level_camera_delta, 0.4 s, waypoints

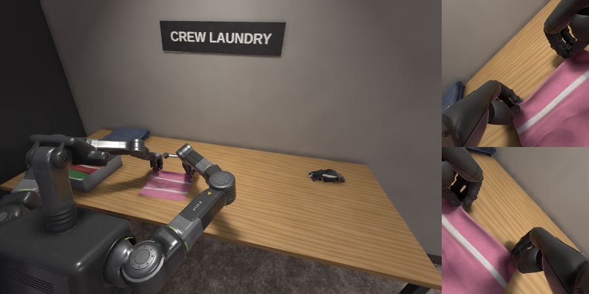R -170 694 904, 0 100 -1, 0 1 100, 0, tips 16 49 120, 17 59 126, 4 49 122, -13 50 122, -28 52 109. L -348 694 931, -1 100 -1, -34 -1 -94, 0, tips 16 -51 120, 25 -58 127, 3 -56 126, -13 -48 122, -28 -51 109. Base. Camera 733, 1 50 87, 100 -2 0

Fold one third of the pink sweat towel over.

R504513512496503500500t503521488i503478491m500496498r500500500l500500500 L503513520496502501500t504478487i494523490m502511494r500500500l500500500 B500500500
